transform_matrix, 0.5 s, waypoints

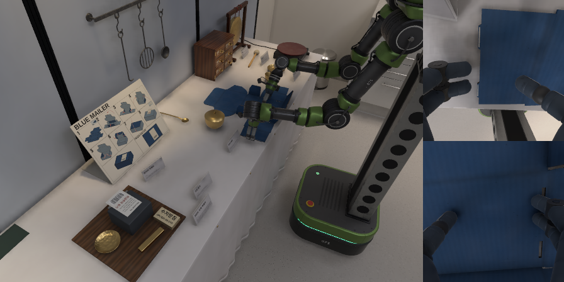R 561 -59 20, 19 -1 -98, 1 -100 2, 91, tips 0 -54 145, 12 53 147, -12 56 145. L 530 240 22, 0 -12 -99, 2 -99 12, 47, tips 0 33 129, 12 -31 131, -12 -32 130. Base. Camera 263 1371 1006, 30 -68 -67, -91 -41 1
right matrix: 0.982 0.011 0.191 0.561 0.014 -1.000 -0.015 -0.059 0.191 0.017 -0.981 0.020; gripper: 0.091; thumb: 0.000 -0.054 0.145; index: 0.012 0.053 0.147; middle: -0.012 0.056 0.145
left matrix: 1.000 0.016 0.002 0.530 0.016 -0.992 -0.124 0.240 0.000 0.124 -0.992 0.022; gripper: 0.047; thumb: 0.000 0.033 0.129; index: 0.012 -0.031 0.131; middle: -0.012 -0.032 0.130
base: 0.000 0.000 0.000

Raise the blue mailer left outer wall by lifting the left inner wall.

right matrix: 0.982 0.019 0.190 0.560 0.023 -1.000 -0.016 -0.060 0.190 0.020 -0.982 0.007; gripper: 0.090; thumb: 0.000 -0.054 0.146; middle: -0.012 0.053 0.147
left matrix: 1.000 0.016 0.002 0.530 0.016 -0.992 -0.124 0.236 0.000 0.124 -0.992 0.000; gripper: 0.048; index: 0.012 -0.032 0.131
